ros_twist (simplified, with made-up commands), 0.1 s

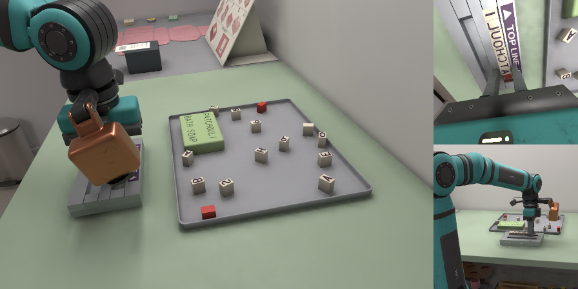R 547 -43 41, 0 0 -100, 97 25 0, 26. Camera 769 -464 349, -10 85 -52, 99 7 -8

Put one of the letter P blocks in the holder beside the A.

twist: {linear: {x: 0.010, y: 0.009, z: 0.073}, angular: {x: 0.00, y: 0.00, z: 0.00}}
gripper: {position: 0.026}
